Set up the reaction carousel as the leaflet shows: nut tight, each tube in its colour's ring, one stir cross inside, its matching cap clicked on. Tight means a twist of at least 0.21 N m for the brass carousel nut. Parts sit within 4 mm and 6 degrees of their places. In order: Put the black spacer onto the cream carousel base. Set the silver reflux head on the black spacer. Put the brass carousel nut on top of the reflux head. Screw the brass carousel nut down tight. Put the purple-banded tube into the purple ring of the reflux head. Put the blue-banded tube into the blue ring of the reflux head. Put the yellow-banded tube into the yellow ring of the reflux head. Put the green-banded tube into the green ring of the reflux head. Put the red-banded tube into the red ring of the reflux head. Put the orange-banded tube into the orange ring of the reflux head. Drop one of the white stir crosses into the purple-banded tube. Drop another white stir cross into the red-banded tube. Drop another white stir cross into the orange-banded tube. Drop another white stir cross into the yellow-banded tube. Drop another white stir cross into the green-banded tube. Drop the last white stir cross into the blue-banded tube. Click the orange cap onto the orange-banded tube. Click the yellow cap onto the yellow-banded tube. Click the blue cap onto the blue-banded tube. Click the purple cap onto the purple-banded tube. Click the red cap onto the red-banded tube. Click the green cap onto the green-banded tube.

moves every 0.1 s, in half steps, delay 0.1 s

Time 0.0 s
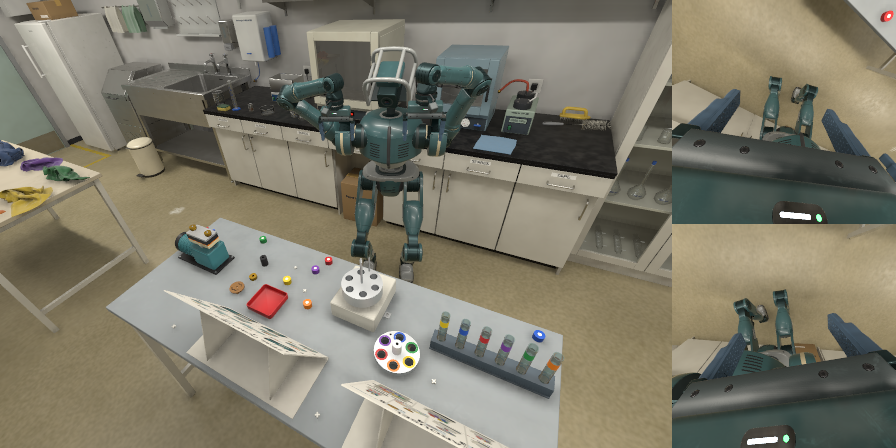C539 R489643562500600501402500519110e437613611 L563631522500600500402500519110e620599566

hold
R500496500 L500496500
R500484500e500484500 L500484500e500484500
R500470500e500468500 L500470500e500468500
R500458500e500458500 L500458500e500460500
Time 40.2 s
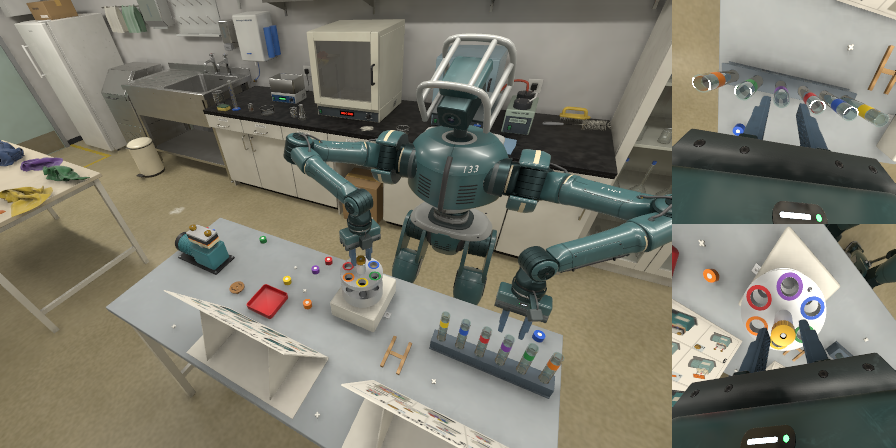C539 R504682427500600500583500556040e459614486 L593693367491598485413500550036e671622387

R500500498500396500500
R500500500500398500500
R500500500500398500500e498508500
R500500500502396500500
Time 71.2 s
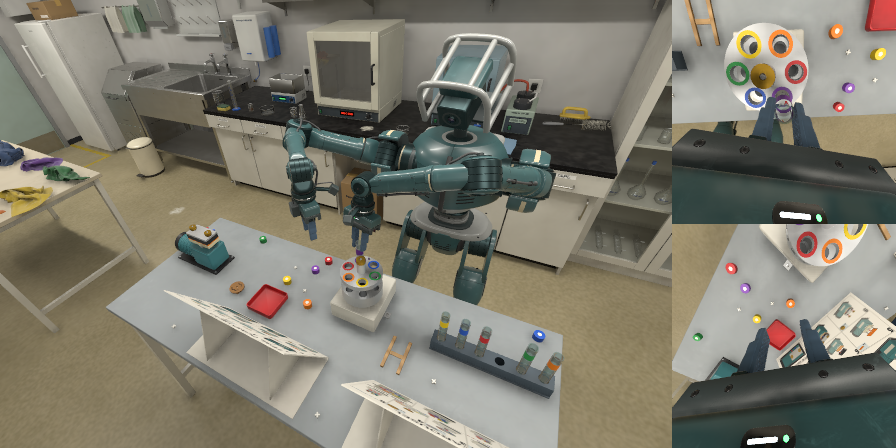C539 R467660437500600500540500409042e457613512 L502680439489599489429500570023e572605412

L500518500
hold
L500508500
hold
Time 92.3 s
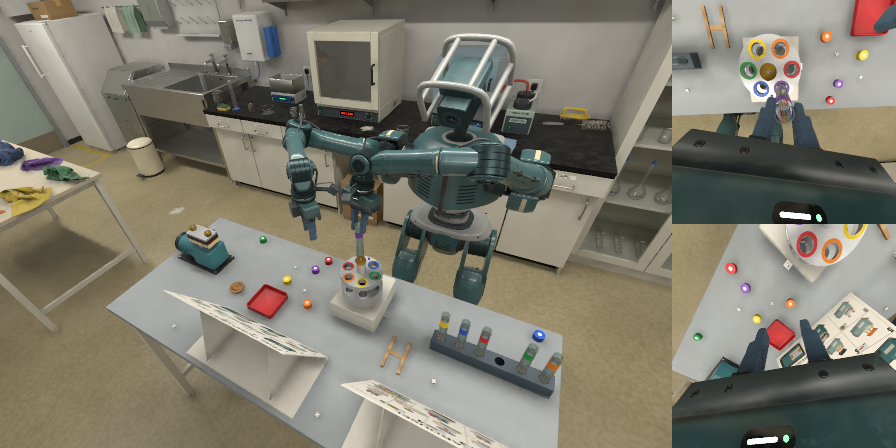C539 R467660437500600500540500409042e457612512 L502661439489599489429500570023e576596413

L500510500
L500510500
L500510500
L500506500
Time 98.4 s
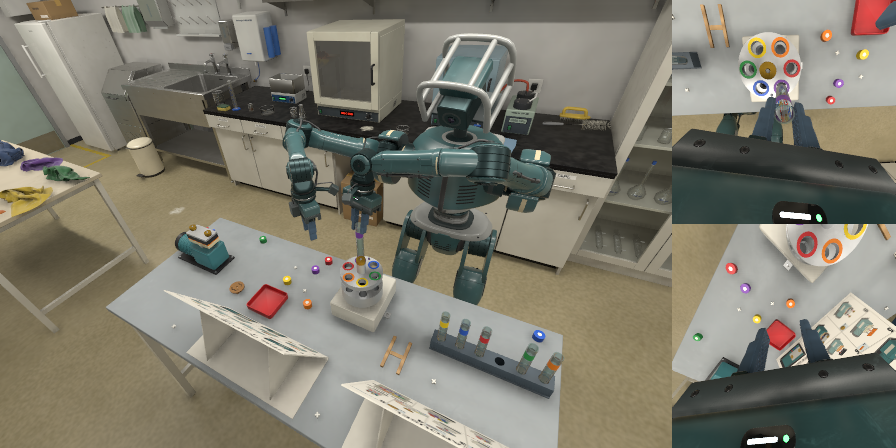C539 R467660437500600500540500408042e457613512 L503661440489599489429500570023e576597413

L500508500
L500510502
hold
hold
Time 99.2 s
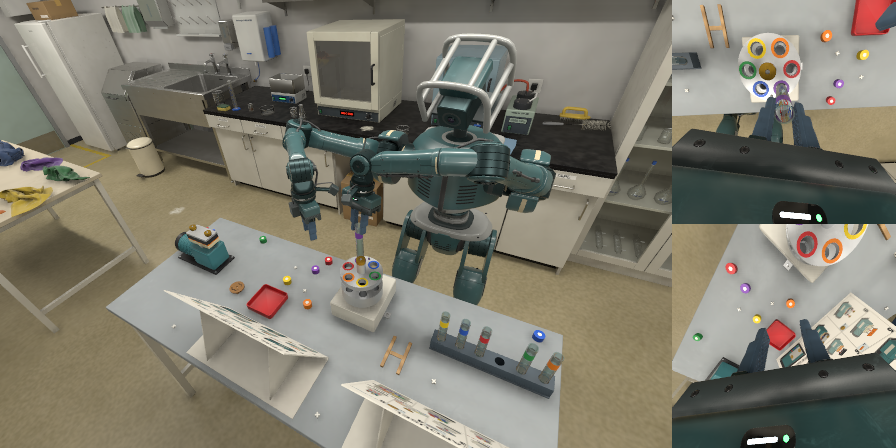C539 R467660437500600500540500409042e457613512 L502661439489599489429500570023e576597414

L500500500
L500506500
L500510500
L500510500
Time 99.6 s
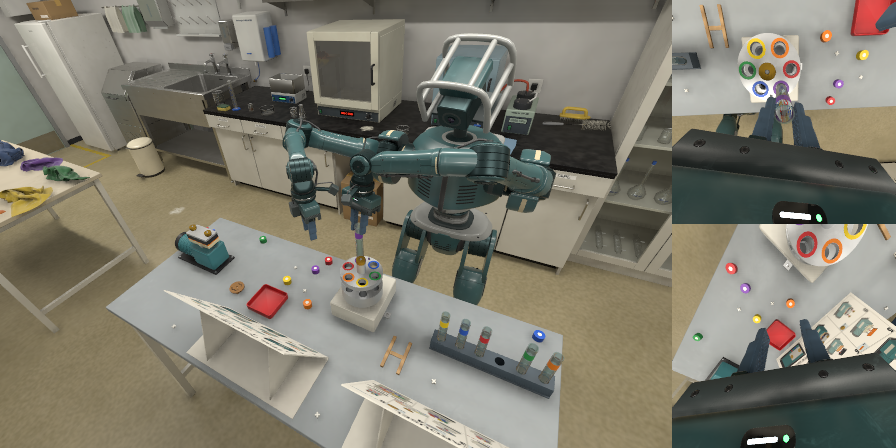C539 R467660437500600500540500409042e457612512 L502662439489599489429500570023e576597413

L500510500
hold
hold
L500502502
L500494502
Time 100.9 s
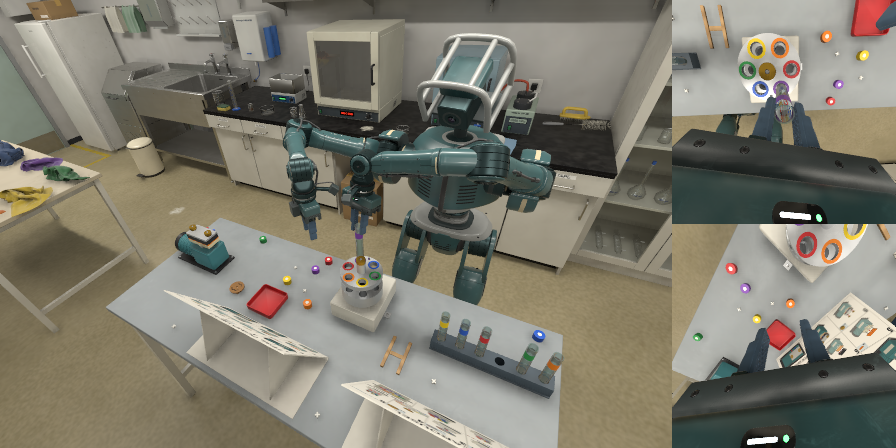C539 R467660437500600500540500409042e457612512 L502662440489599489429500570023e576597414

hold
L498502500
L496494498
hold
hold
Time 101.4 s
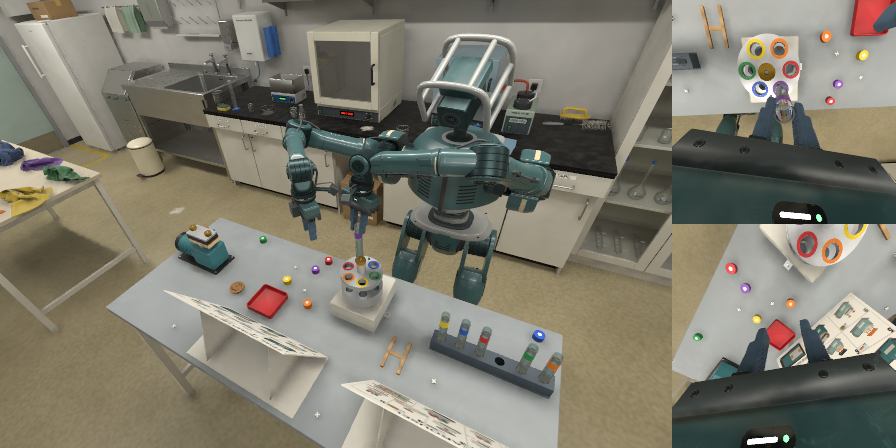C539 R467660437500600500540500408042e457613512 L502661439489599489429500570023e576597414

L500502498
L500506498
L500508500
L500510500
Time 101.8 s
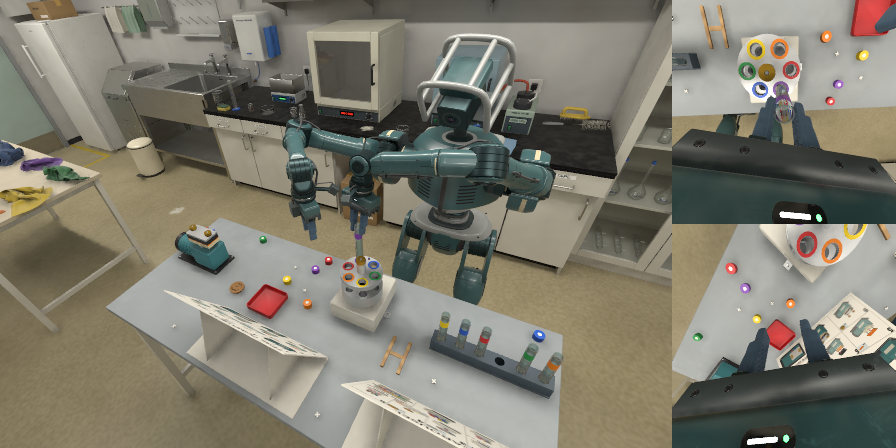C539 R467660437500600500540500409042e457612512 L502662439489599489429500570023e576597413

hold
hold
hold
L500494502
L502480504
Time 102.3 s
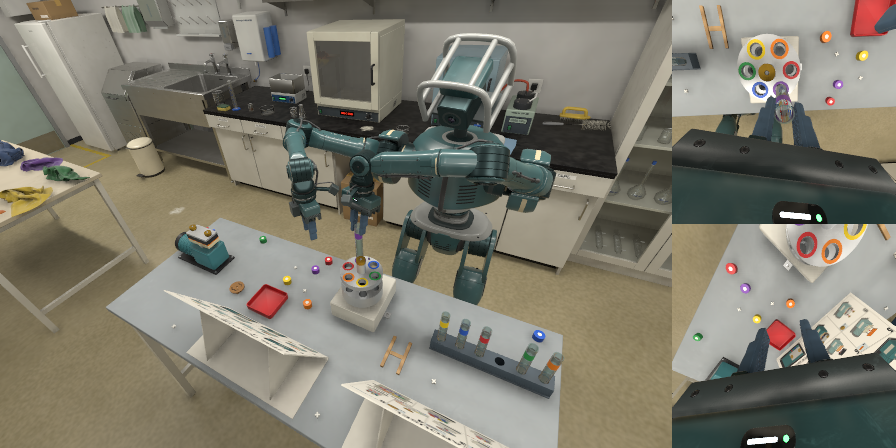C539 R467660437500600500540500409042e457612512 L502662439489599489429499570023e576597413

L510478508
L518486514
L514494512
hold
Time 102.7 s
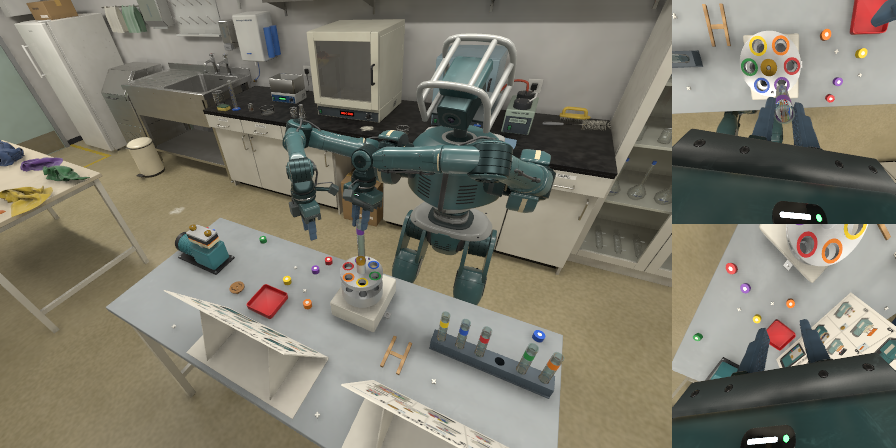C539 R467660437500600500540500409042e457613512 L504658441489599489429500570023e577595413

hold
hold
L490504492
L480508485
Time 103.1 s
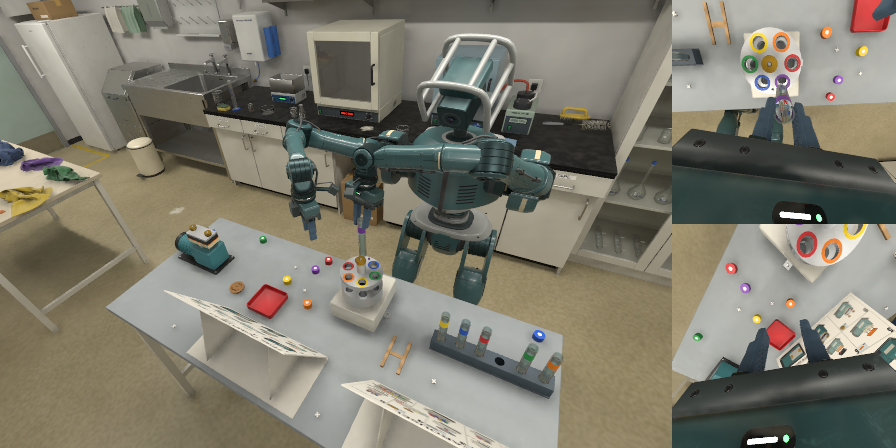C539 R467660437500600500540500409042e457613512 L505658442489599489429500570023e577595413

L484512488
L494512496
L500510500
L502510500
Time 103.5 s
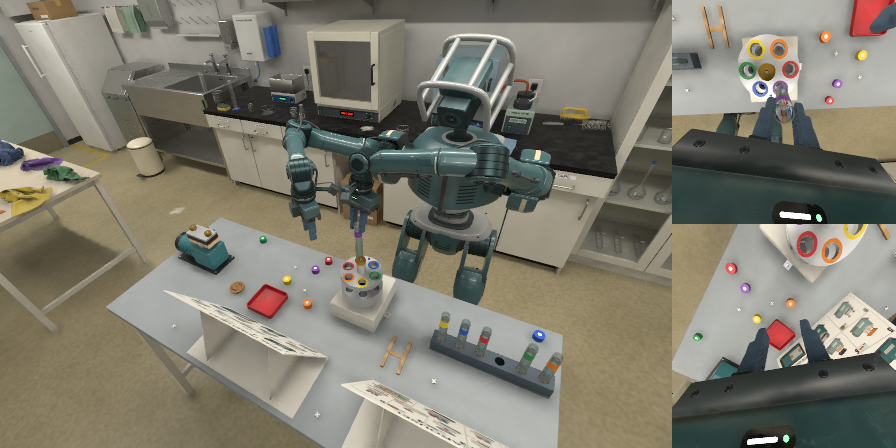C539 R467660437500600500540500409042e457613512 L502660439489599489429500570023e576597414

L500510500
L500510500
hold
hold
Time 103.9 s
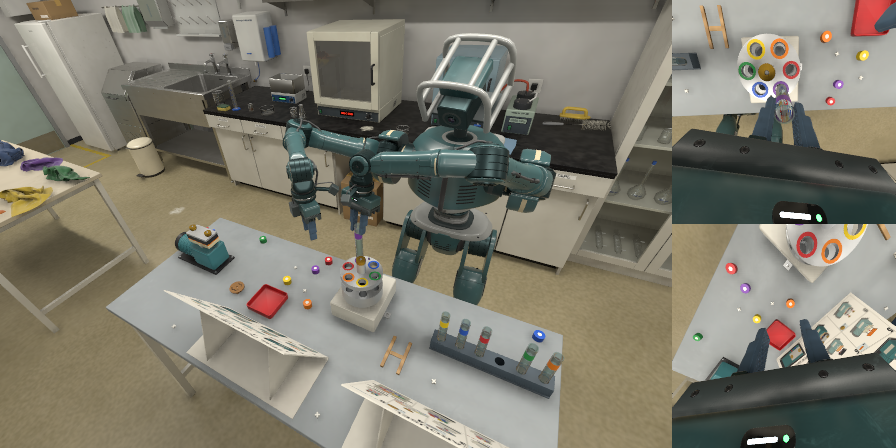C539 R467660437500600500540500409042e457612512 L502662439489599489429500570023e575598413

hold
L500500500e504494502
L502494498
L502492498
hold
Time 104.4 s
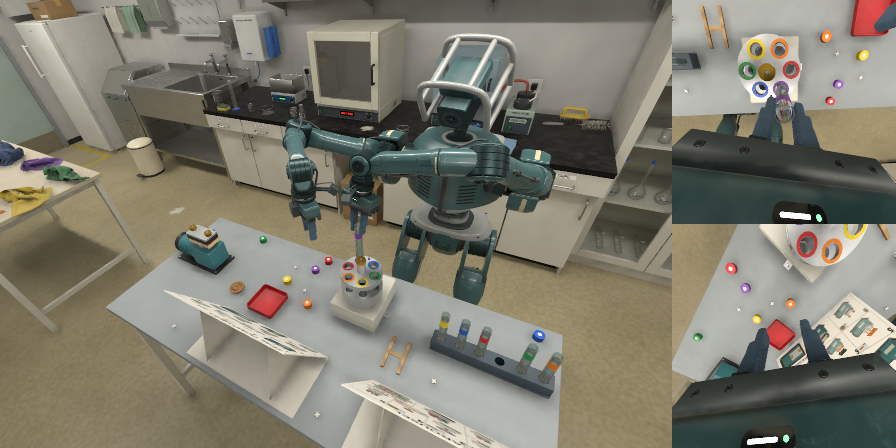C539 R467660437500600500540500409042e457613512 L502661439489599489429500570023e576597413

L500502500
L500506500
L500510500
L500510500
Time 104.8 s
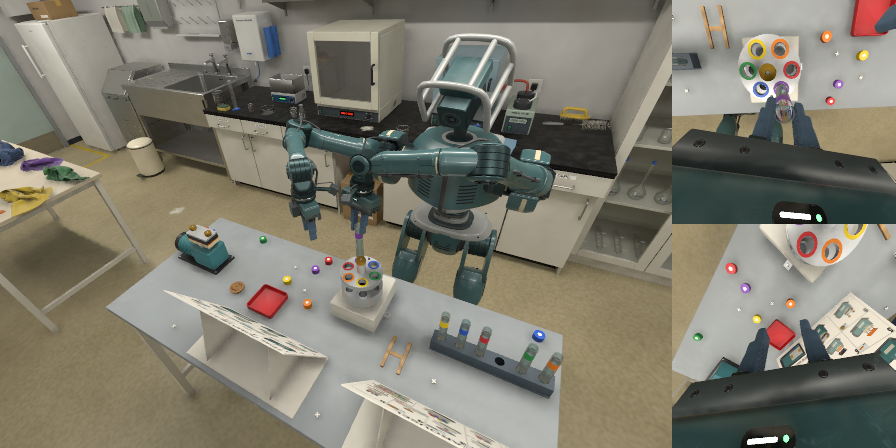C539 R467660437500600500540500408042e457613512 L502662439489599489429500570023e576597413

L500506502
hold
L500500500
hold
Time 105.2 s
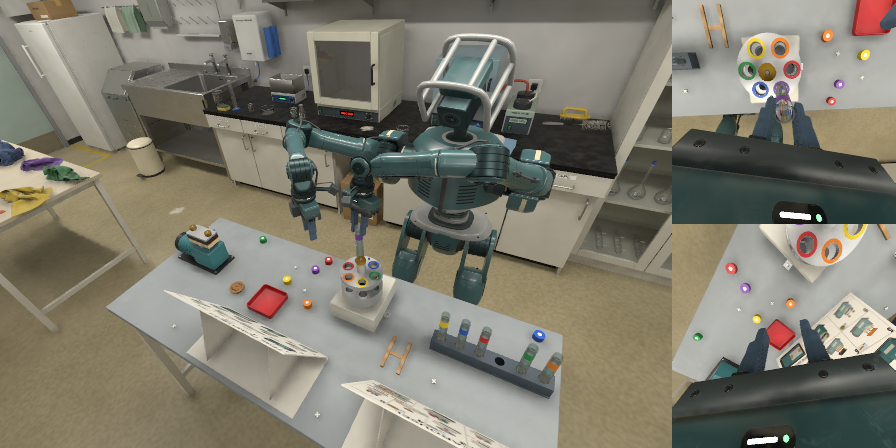C539 R467660437500600500540500409042e457612512 L502663439489599489429500570023e576597413

L500504500
L500520500
L500538500
L500546500
L500544500
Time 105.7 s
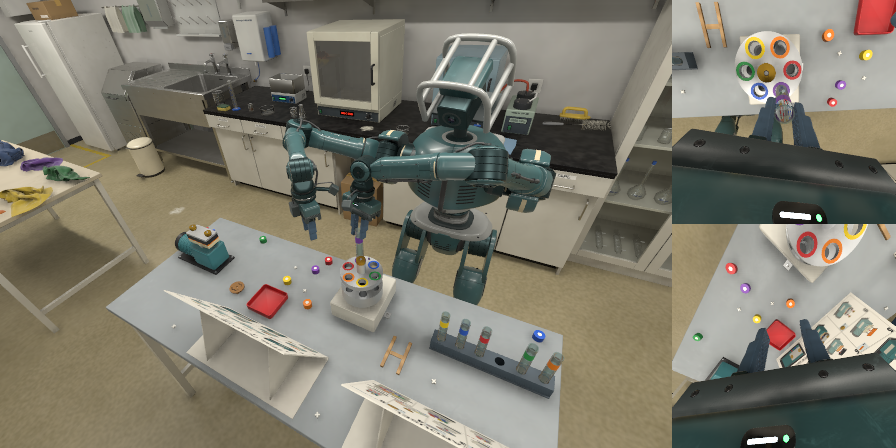C539 R467660437500600500540500409042e457613512 L502668439489599489429500570023e574600412

L500532500
L500518502
L500512500
L500510500
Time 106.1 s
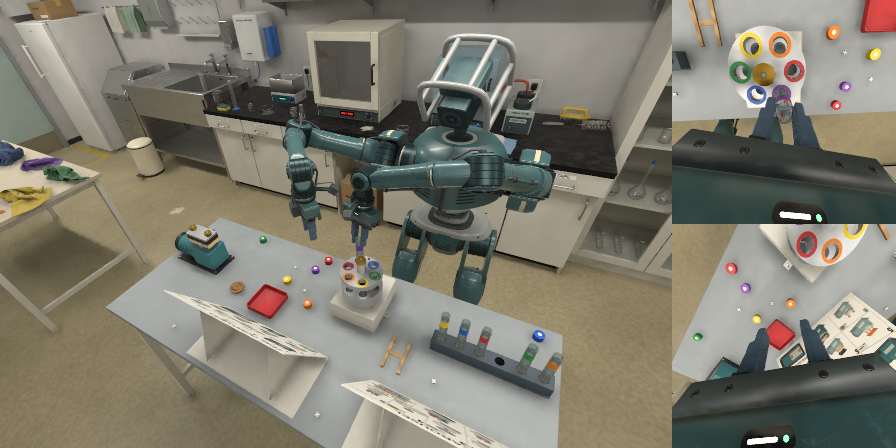C539 R467660437500600500540500409042e457612512 L502674439489599489429500570023e574602412

L500510500
L500510500
hold
hold
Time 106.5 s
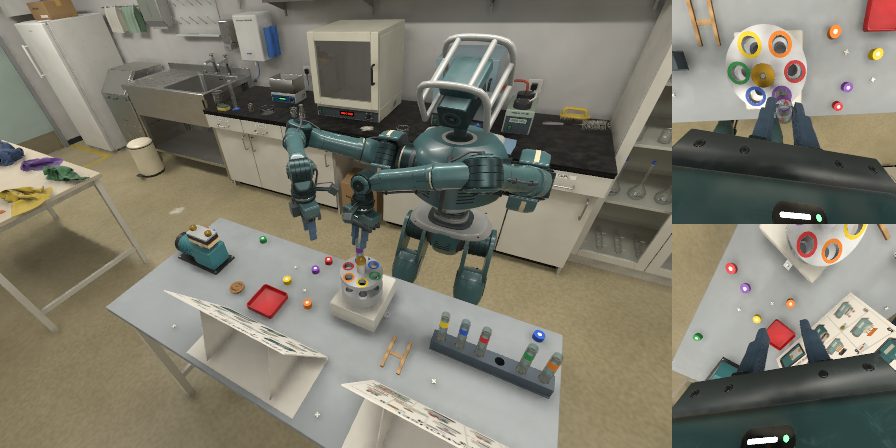C539 R467660437500600500540500409042e457613512 L502677439489599489429500570023e573603412

hold
L500514500
L500528500
L500528500
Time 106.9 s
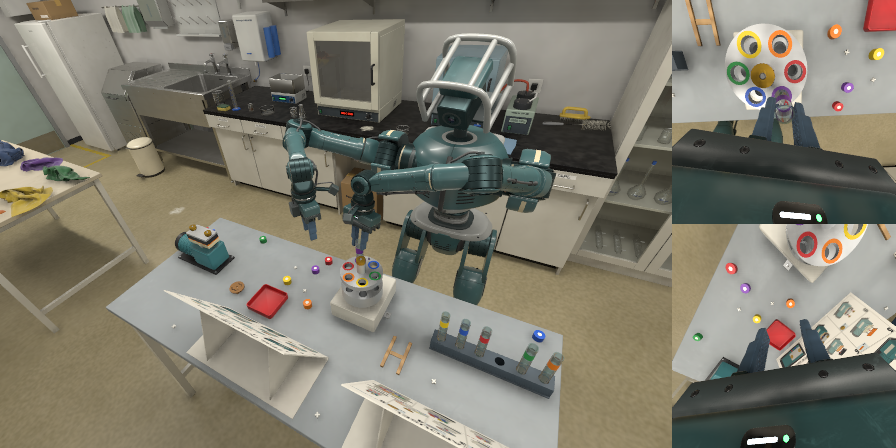C539 R467660437500600500540500409042e457613512 L502679439489599489429500570023e572604412

L500518500
L500508500
hold
hold
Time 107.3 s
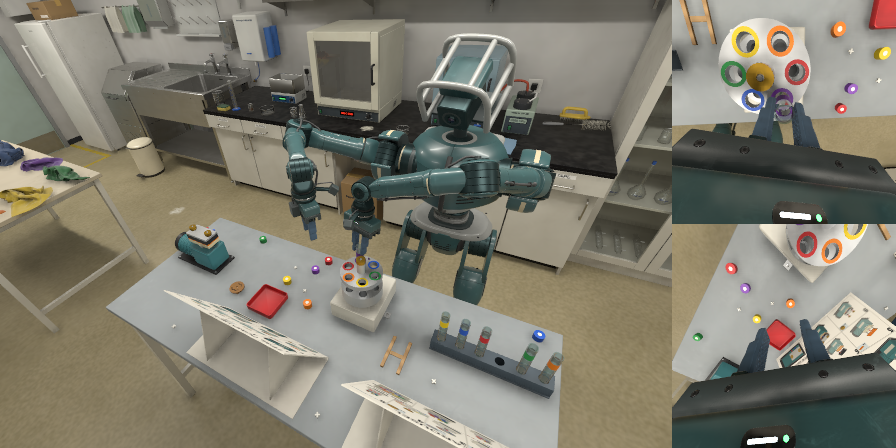C539 R467660437500600500540500409042e457612512 L502682439489599489429500570023e572605412

L500500500500500500513
hold
hold
hold
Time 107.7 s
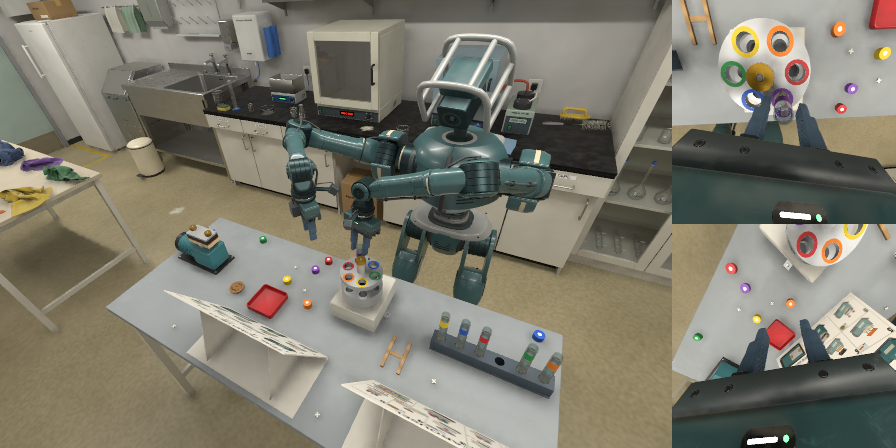C539 R467660437500600500540500409042e457613512 L502682439489599489429500570036e572605412

L500488500
L500466500e508480504
L508452492
L523452481502498500500
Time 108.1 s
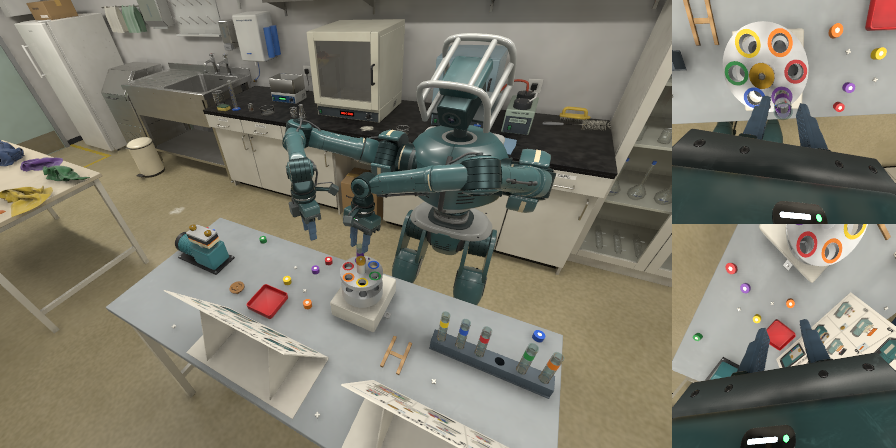C539 R467660437500600500540500409042e457612512 L503676439489599489429500570036e574602411

L543468463502494498500
L566490444504492496500
L578510432504492496500
L582520428504492496500e574492444
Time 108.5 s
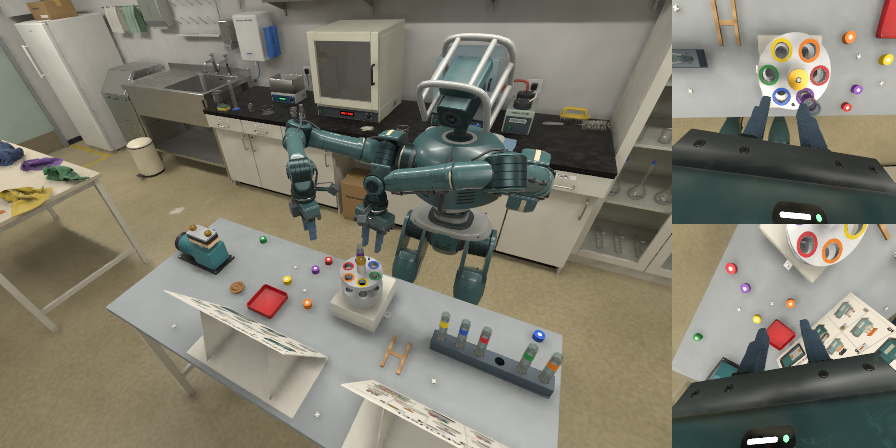C539 R467660437500600500540500408042e457612512 L513672429490599491426499567036e582598404

L584522430504492494500
L582522430504490494500
L582524430504490496500
L582524430504492496500e581508460
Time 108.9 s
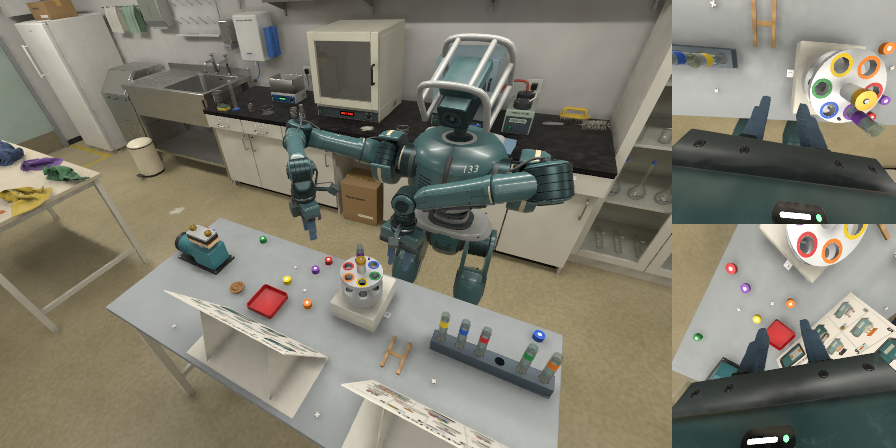C539 R467660437500600500540500409042e457613512 L531677413494600493421499562036e599598392

L582522430504492496500e581508468
L582522430504492496500
L582522430504492496500
L582524430504492494500
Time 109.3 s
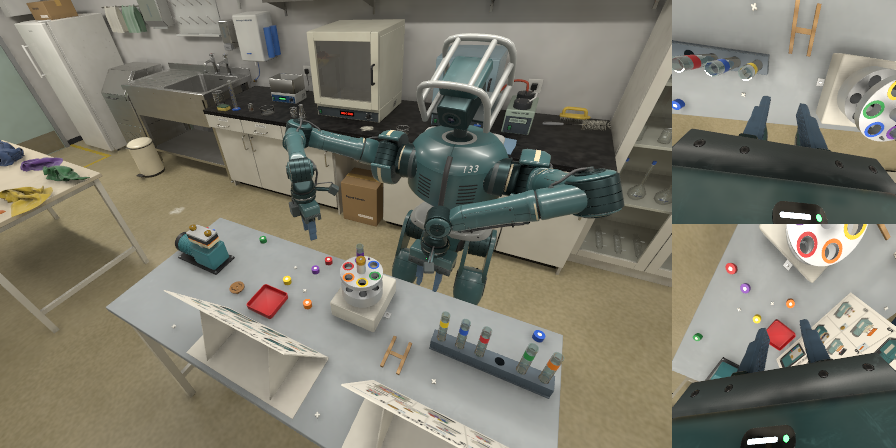C539 R467660437500600500540500409042e457613512 L549682398496600496418499557036e618601384

L580528432504492494500e576520486
L576534434504492496500e570520492
L563538448502492498500
L541542467502494498500
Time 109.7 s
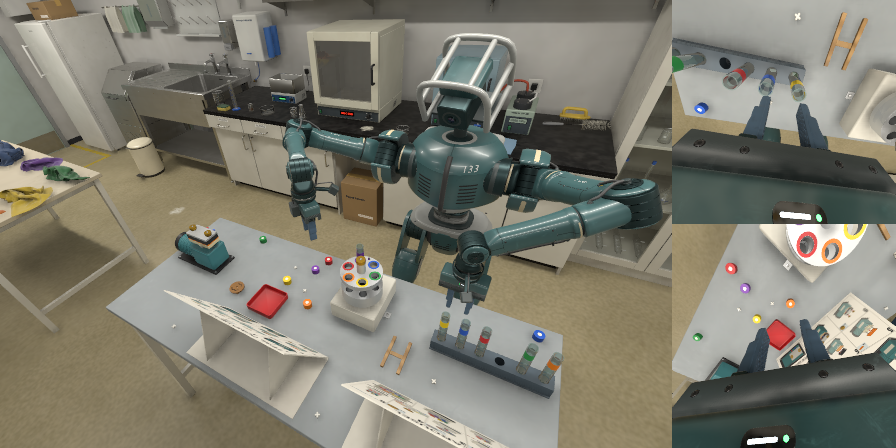C539 R467660437500600500540500409042e457612512 L566689383499600499414499551036e635606380

L520532485502496498500
L506514494
hold
hold
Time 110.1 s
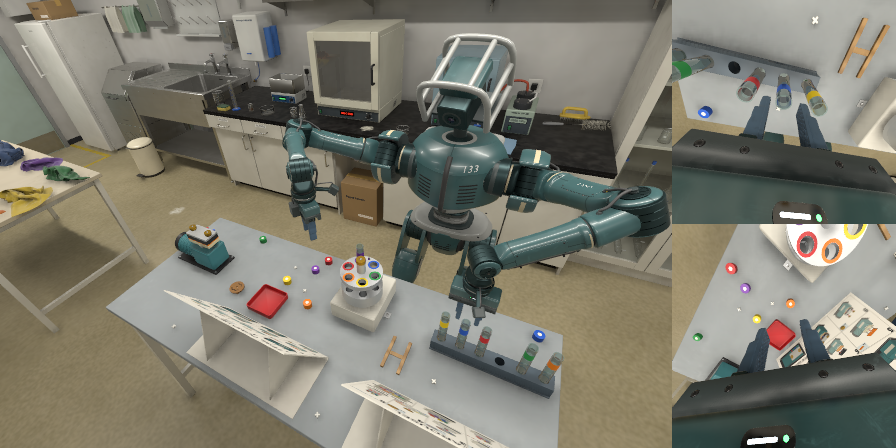C539 R467660437500600500540500408042e457612512 L570694380500600500413499549036e640610379

L500522500
L500542500
L502548500e492530490
L500540502e500538488
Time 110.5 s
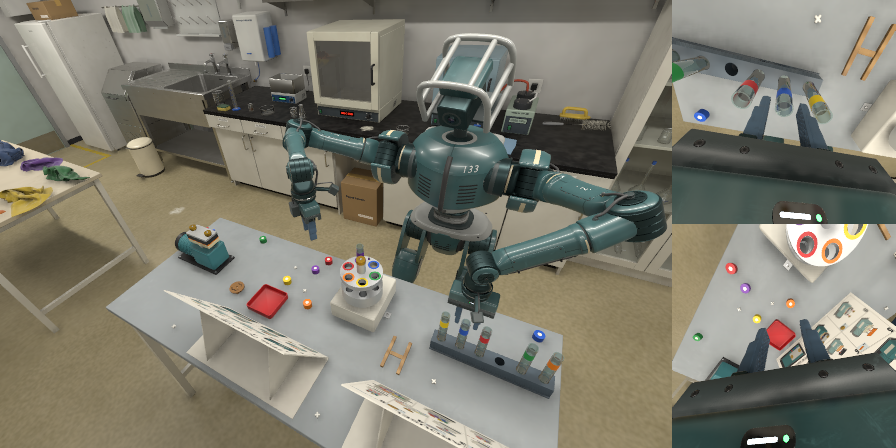C539 R467660437500600500540500409042e457613512 L570701380500600500413500549036e638614378

L500524500
hold
L500500500
hold
L500500500500500500481
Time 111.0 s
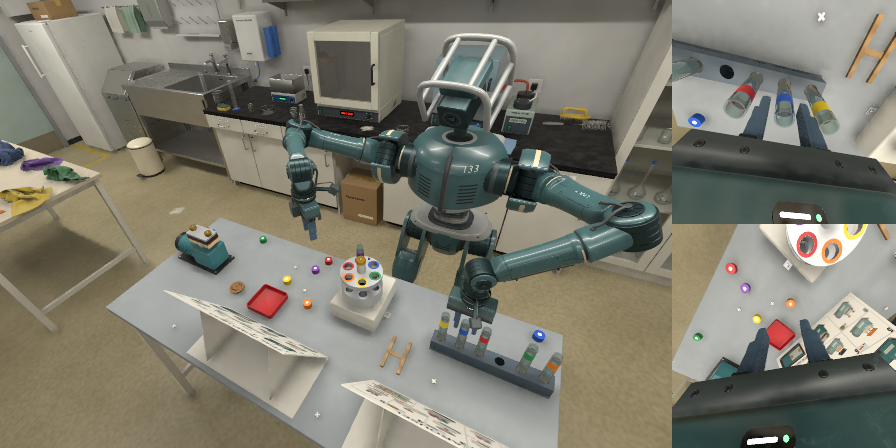C539 R467660437500600500540500409042e457612512 L570704380500600500413500549036e638617377

hold
hold
hold
L500496500
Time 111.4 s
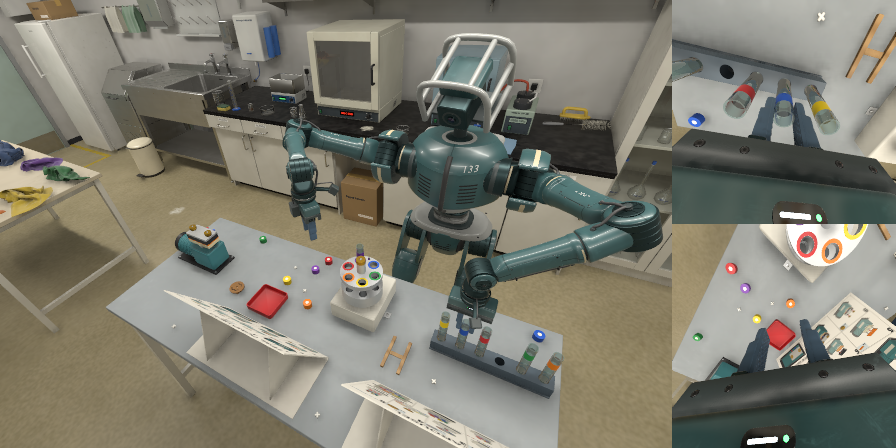C539 R467660437500600500540500409042e457612512 L570704380500600500413500549024e638617377

L500476500
L500452500
L500424500500504500490
L498404500500510500500
